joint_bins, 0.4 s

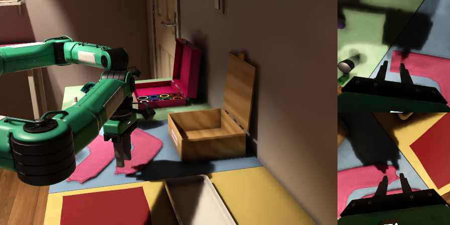R joints 87 38 -86 108 -92 93 -82, 550 -142 821, 0 0 -100, -48 -88 0, 34. L joints 85 45 -84 107 87 -93 89, 561 202 816, 0 1 -100, 45 -89 -1, 34. Torso joints 469. Base. Camera 512 -1190 1312, 15 93 -33, 98 -17 -4

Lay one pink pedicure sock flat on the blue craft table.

121 128 123 127 120 121 127 79 121 128 124 127 121 135 128 80 127 128 128 128
